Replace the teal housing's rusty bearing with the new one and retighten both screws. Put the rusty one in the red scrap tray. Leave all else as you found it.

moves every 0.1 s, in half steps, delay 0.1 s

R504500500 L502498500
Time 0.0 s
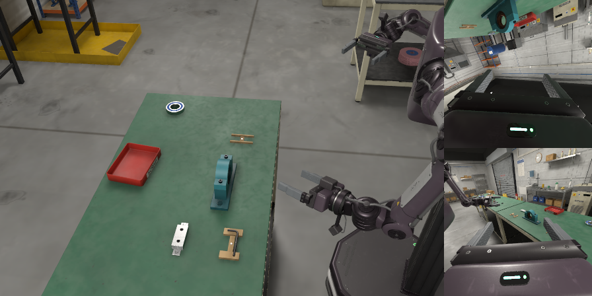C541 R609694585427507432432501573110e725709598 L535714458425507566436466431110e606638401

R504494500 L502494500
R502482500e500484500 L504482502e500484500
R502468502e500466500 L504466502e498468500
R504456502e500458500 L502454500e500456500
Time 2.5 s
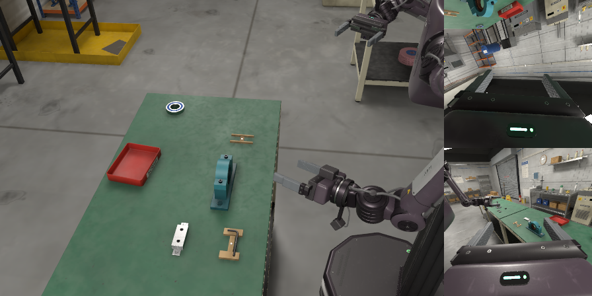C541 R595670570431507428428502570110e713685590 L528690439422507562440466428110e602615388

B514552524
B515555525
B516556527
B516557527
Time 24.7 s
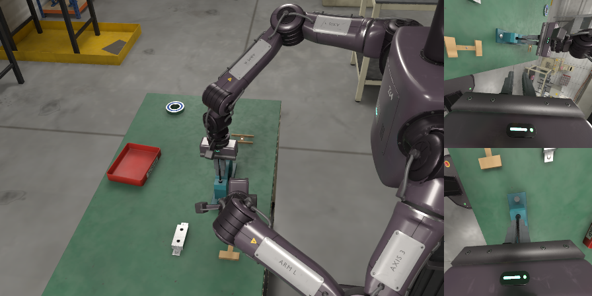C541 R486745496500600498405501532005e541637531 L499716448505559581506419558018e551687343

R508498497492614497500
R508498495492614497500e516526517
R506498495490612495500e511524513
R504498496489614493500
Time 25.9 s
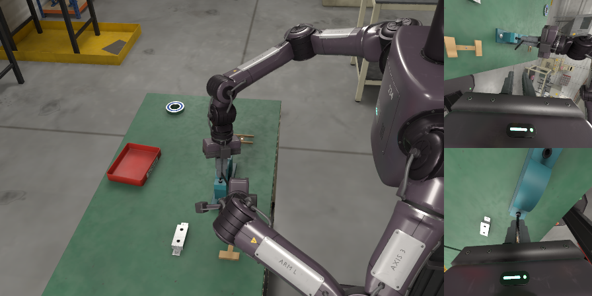C541 R486745494494597479598510517005e553656543 L500716448505559581506419558018e551686343

R496498500486610475500
R498500502486608473500
R498500504485608471500
R498498504487608471500
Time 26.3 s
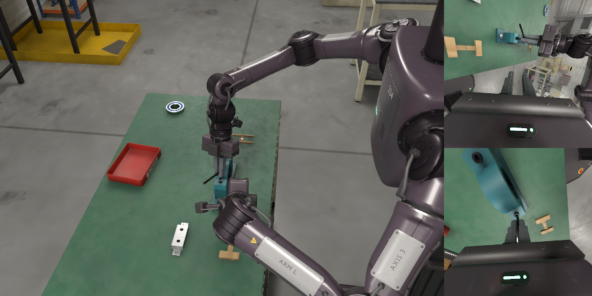C541 R485745495493596473577489438005e556662543 L500716448505559581506419558018e551686343

R500500504489608469500e503514494
R503500506491608469500
R502500504491602471500
R504500502494562482500
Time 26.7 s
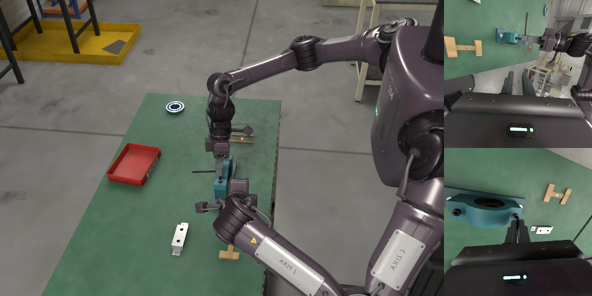C541 R484745496492596472501472404005e558666542 L500716448505559581506419558018e551686343

R504500500497520494500
R502502500
R502504500500500500500
R502504504
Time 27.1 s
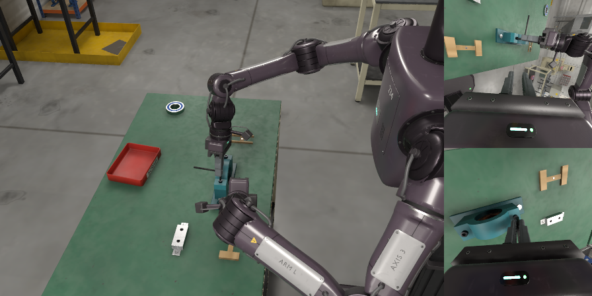C541 R484746496492595471472470409005e558668542 L500716448505559581506419558018e551686343

R505502506
R507502507
R507502505504500500500
R504504500516500495500
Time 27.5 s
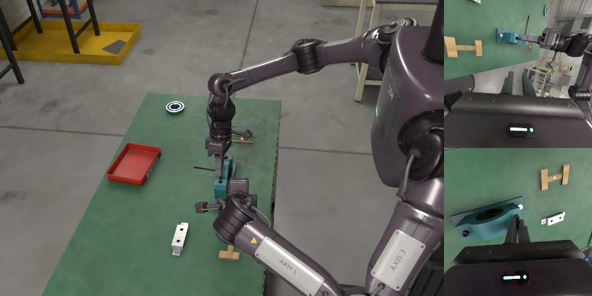C541 R484746497492595471472470409005e559668542 L500716448505559581506419558018e551686343

R504504496531500489500e446472461
R503504494537498489500e433458450
R503504494535498489500e439460443
R504502496522500494500
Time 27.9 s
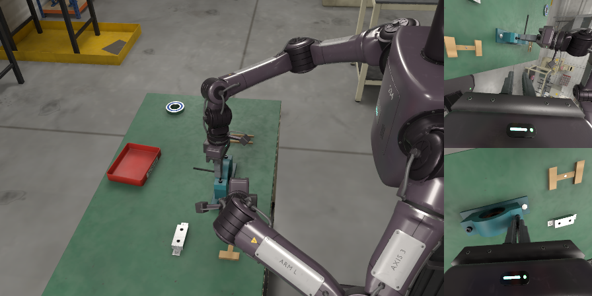C541 R484747496497599490471490405005e550662536 L500716448505559581506419558018e551686343

R504500498e482486482
hold
hold
hold
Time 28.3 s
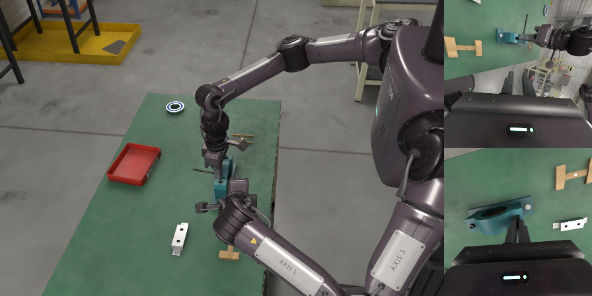C541 R484747496500600500471500404005e546658531 L500716448505558581506419558018e551686343

hold
R504498496500454500500e485476493
R503498494500406500500
R505498493500392500500
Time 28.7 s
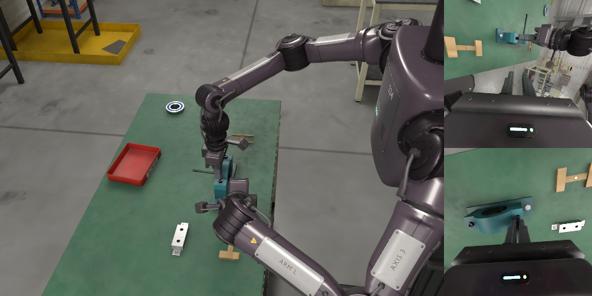C541 R484747495500600500485500401005e545656532 L500716448505559581506419558018e551686343

R505498493500392500500
R507498493500392500500e487474491
R508498495500392500500
R510498495500392500500
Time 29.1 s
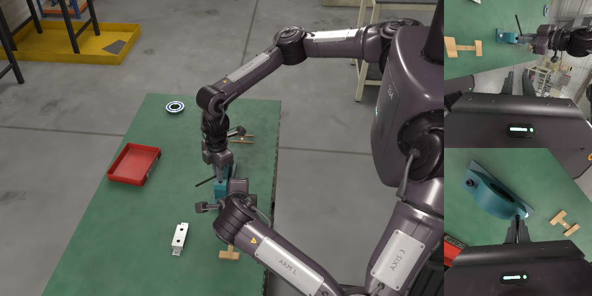C541 R484747494500600500563500423005e543651531 L500716448505559581506419558018e551686343

R510498497500392500500
R510498499500392500500
R510498499500392500500
R510498501500392500500e489470489
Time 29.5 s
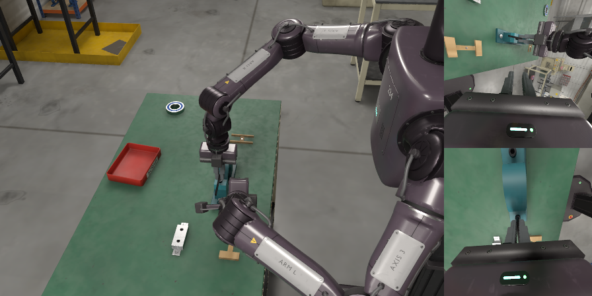C541 R485747494499600500600500495005e542646531 L500716448505559581506419558018e551686343

R510498501500392498500e491480489
R508498503500392500500e491484491
R508498503500392500500
R506498503500392500500
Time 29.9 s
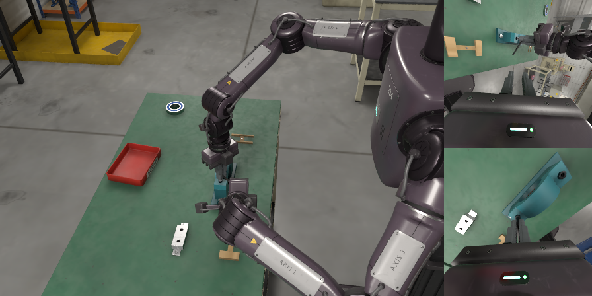C541 R487747494500600499571501571005e541641531 L500716448505559581506419558018e551686343

R507498505500392500500
R505498506500392500500
R505498506500392500500
R503498506500392500500e493498493
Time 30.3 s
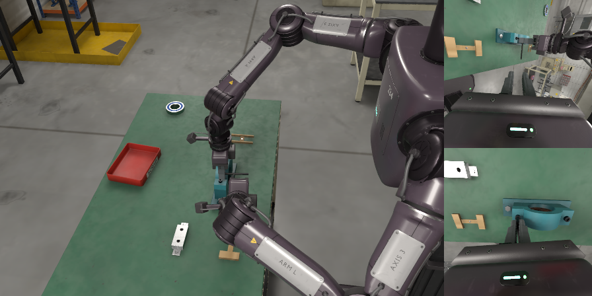C541 R487747495500600499495501600005e539635529 L500716448505559581506419558018e551686343

R500498504500392500500e496510496
R500498504500392500500e495508494
R500498502500392502500e498506496
R498498502498392500500e495504492
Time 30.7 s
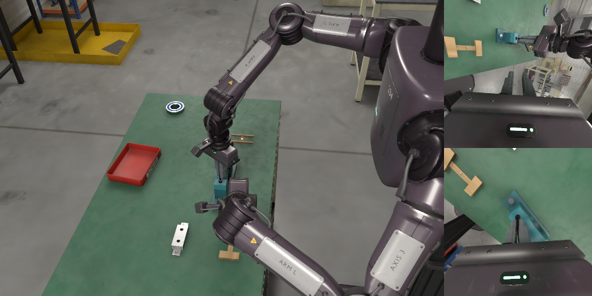C541 R486747496500600500423500563005e539634529 L499716448505559581506419558018e551686343

R498498500500396500500e493504491
R500498500500420500500
R502496500500446500500
R502490500500472500500
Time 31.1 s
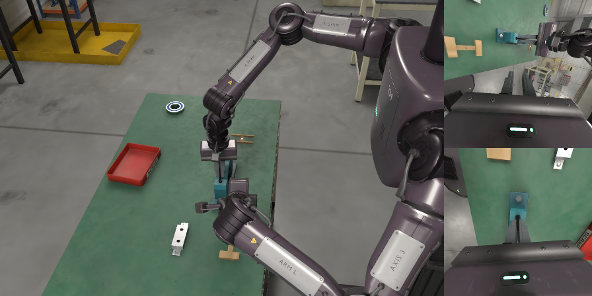C541 R485747497500600500400500494005e539634528 L500716448505559581506419558018e551687343

R504484500
R504486500
R502492500500508500500
R504498500498548500500
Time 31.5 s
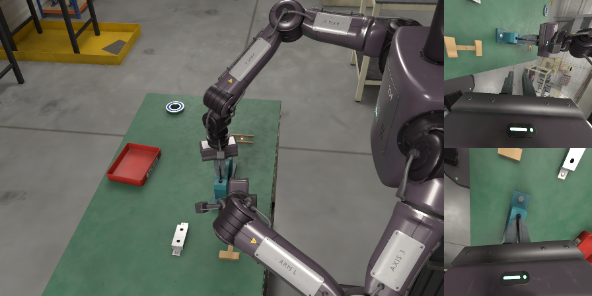C541 R486745496500600500402500482005e539631528 L500716448505558581506419558018e551687343

R506500501498592500500
R508500501498610500500
R508498499496614500500
R508498497494614499500
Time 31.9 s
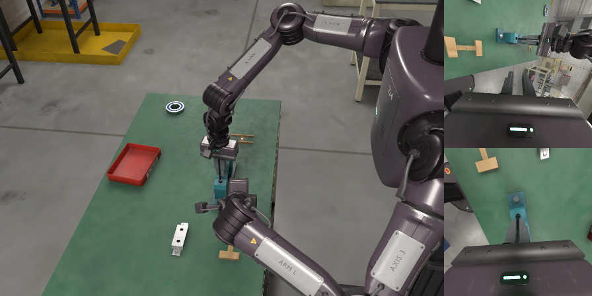C541 R486745496500600499408500539005e541636531 L499716448505559581506419558018e551687343

R508498497492614497500
R506500495490612497500
R506500495490612497500
R504498496489614493500
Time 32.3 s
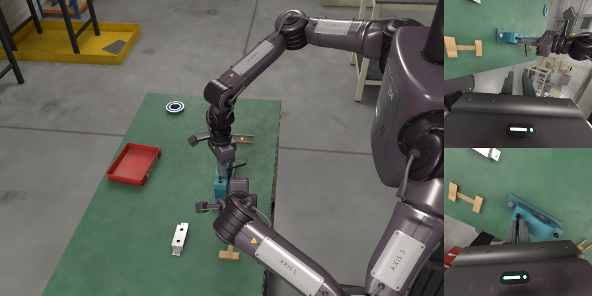C541 R487745495498600493471506596005e545643537 L500716448505559581506419558018e551687343

R502498496487614491500
R500498496485612489500
R500498496485612489500e513522509
R500498496485612487500
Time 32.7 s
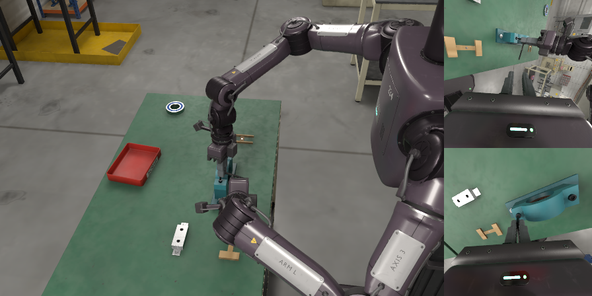C541 R487745495496599486555514582005e549650541 L500716448505559581506419558018e551687343

R498498496484612483500
R498498498482612482500
R496498500482610480500
R498498502482610478500e508518501
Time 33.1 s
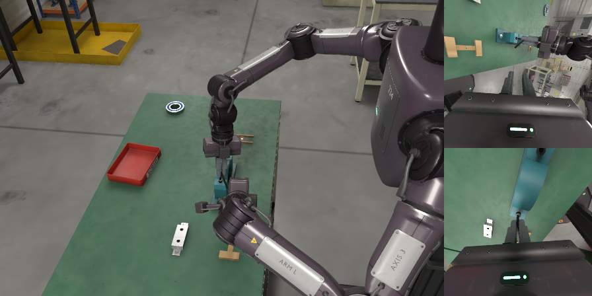C541 R486745494492598479599510509005e553656543 L500716448505559581506419558018e551686343

R498498502484610475500
R498498502484608473500
R498500504484608473500
R499500506485610471500
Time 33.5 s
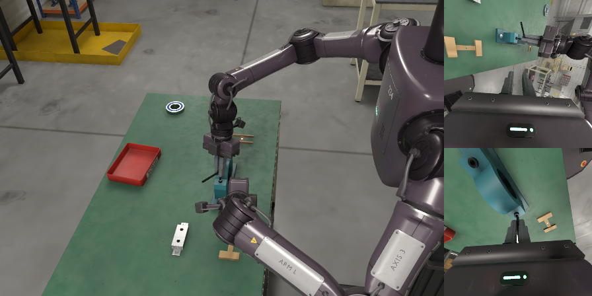C541 R485745495491596474572488432005e556661544 L500716448505559581506419558018e551686343

R503500506487608469500e503518492
R502500504487608469500
R502500504489602471500
R504500502492562483500
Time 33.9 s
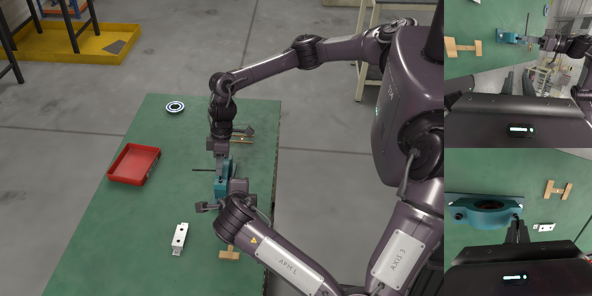C541 R484745496490596472493471404005e559665543 L500716448505559581506419558018e551686343

R502500500497520494500
R502502500
R504504500
R504504502
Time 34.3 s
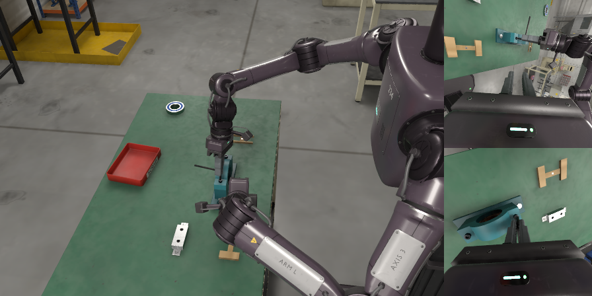C541 R484746496490596472465470411005e559667543 L500716448505559581506419558018e551686343

R504502504
R507502505
R507502505504500500500
R504502502516500495500
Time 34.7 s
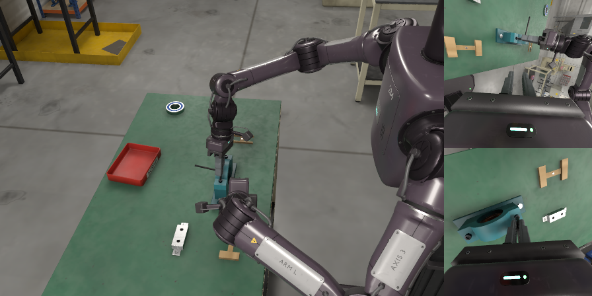C541 R485746497489595472465470411005e560668543 L500716448505559581506419558018e551686343

R504502498529500487500e446476459
R503504494537500485500e429460444
R501504494535500487500e434460440
R504504496521500492500
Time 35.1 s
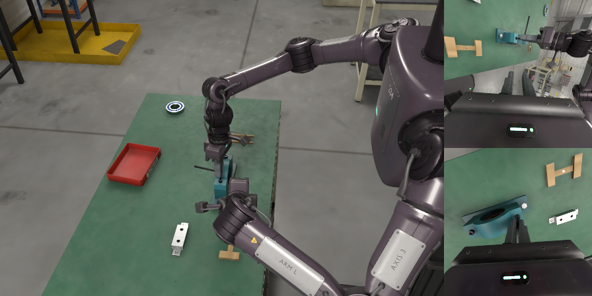C541 R484746496496599490463490408005e551663536 L500716448505559581506419558018e551686343

R504500498e482486482
hold
hold
hold
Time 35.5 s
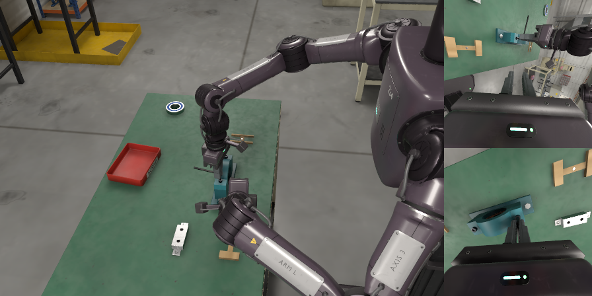C541 R484747496500600500463500407005e546659532 L500716448505558581506419558018e551686343

hold
R504498498500452500500e483476491
R503498494500404500500
R503498494500390500500
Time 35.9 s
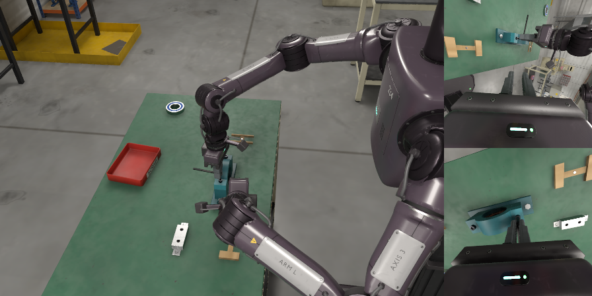C541 R484747495500600500477500403005e545657532 L500716448505559581506419558018e551686343

R505498493500390500500
R507498493500390500500e487476491
R508498495500390500500e487474491
R510498495500390500500e489478491
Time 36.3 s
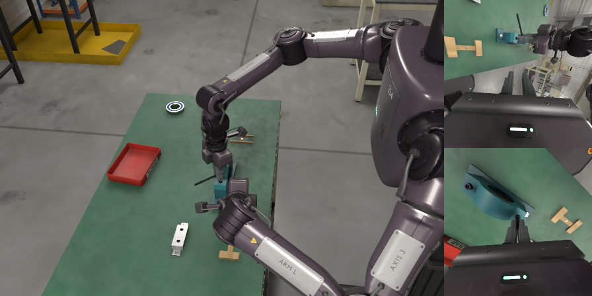C541 R484747494500600500558500419005e543651531 L500716448505559581506419558018e551686343

R510498497500390500500e489478491
R510498497500390500500e489476491
R510498499500390500500e489476491
R510498501500390500500
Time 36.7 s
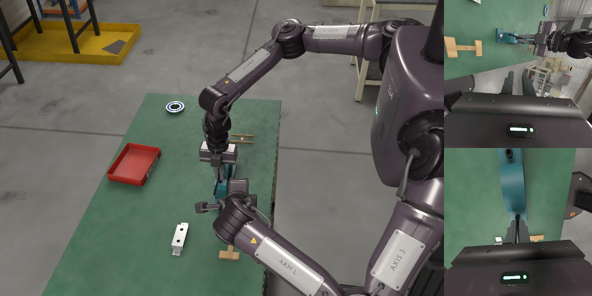C541 R485747494500600500599500490005e542646531 L500716448505559581506419558018e551686343

R510498501500392500500
R510498503500392500500
R508498503500390500500
R509498505500388500500
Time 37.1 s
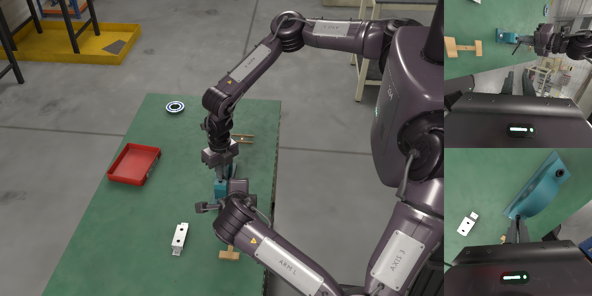C541 R486747494499600499574501567005e541640531 L499716448505559581506419558018e551687343

R507498505500390500500
R505498506502390500500
R505498506502390500500e491486485
R503498506500390500500e493500495
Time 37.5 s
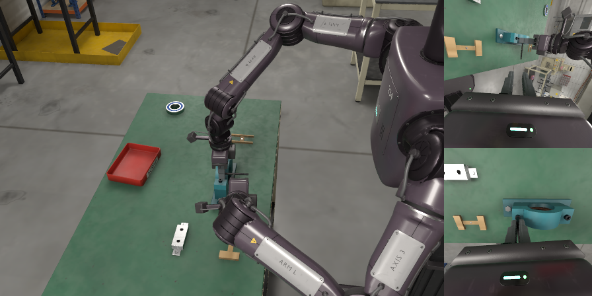C541 R487747495500600499497501600005e539634529 L500716448505559581506419558018e551687343

R503498506500390500500e496506498
R500498504500390500500e495506494
R500498504500390500500e495508492 Le496498500
R498498502500390500500e495508492
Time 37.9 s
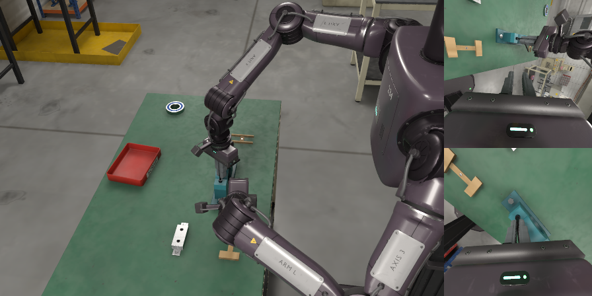C541 R486747496500600500423500564005e539634529 L500716448505559581506419558018e551687343

R498498502500396500500e493504491
R500498500500418500500
R502496500500444500500
R502490500500472500500
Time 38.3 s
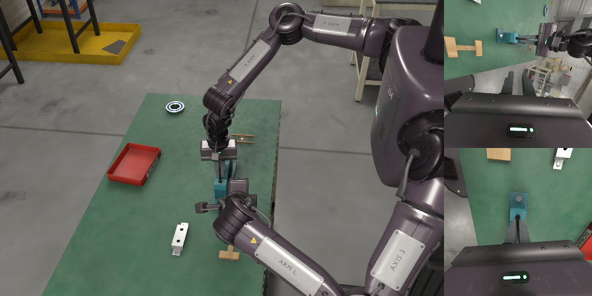C541 R485747497500600500400500494005e539634528 L500716448505559581506419558018e551686343

R504484500
R504486500
R502492500500508500500
R504496502498548500500
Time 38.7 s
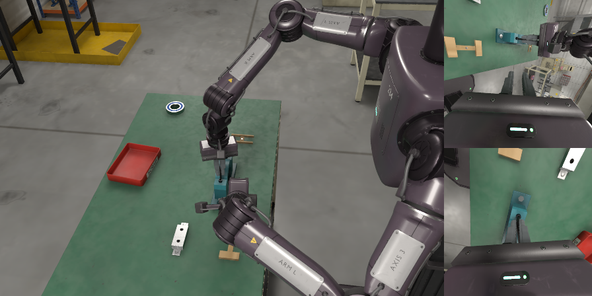C541 R486745497500600500402500482005e539631528 L500716448505558581506419558018e551686343

R506500501498592500500
R508500501498610498500
R508498499496614498500
R508498497494614501500
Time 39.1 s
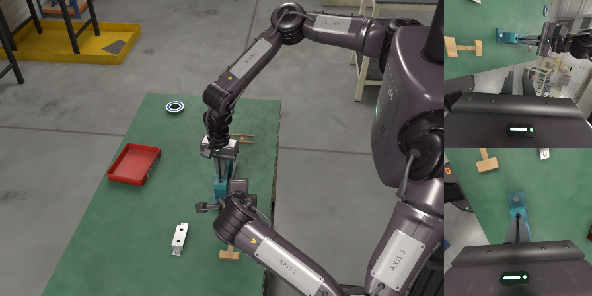C541 R486744496500600498408501539005e541636531 L499716448505559581506419558018e551686343

R508500497492612499500
R508500495492614497500
R503500494490614495500
R501498494487612493500
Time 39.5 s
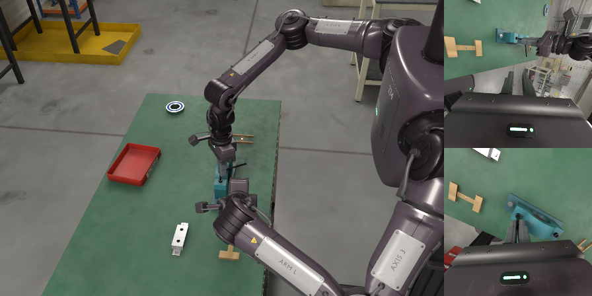C541 R487745496498600493472506596005e545643537 L500716448505559581506419558018e551686343

R502498496487612491500
R502498496487612489500
R500498496485612489500e513524509
R498498496485612487500
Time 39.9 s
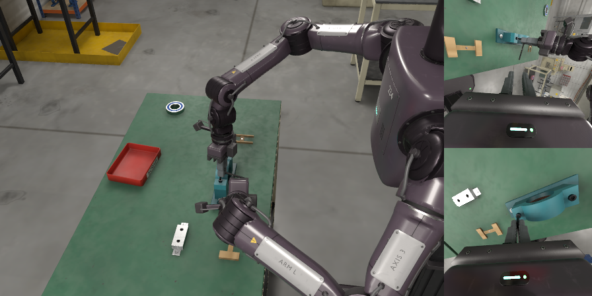C541 R487745495496599486555514582005e549650541 L500716448505559581506419558018e551686343

R498498498484612483500
R498498500482612482500
R498498500482610480500
R498498500482610478500e506516499
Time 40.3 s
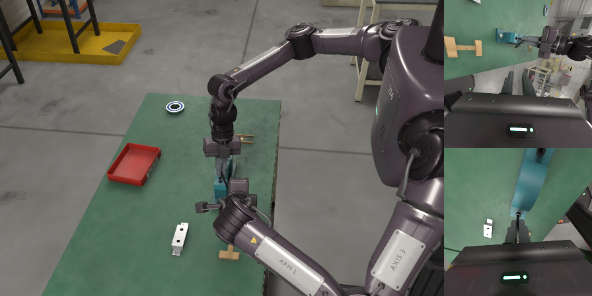C541 R486744494492597479599510509005e554656543 L500716448505559581506419558018e551686343

R498498502484610475500
R498498502484610473500
R500500504483610471500
R499500506485608471500
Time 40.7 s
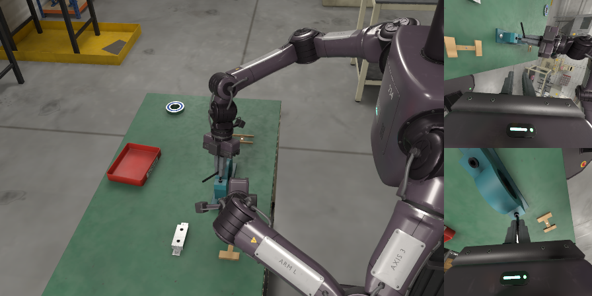C541 R485744495490596474572489432005e557660544 L500716448505559581506419558018e551686343

R501500506487608471500e501518494
R502500504487608469500
R502498504487600471500
R504500502494562482500
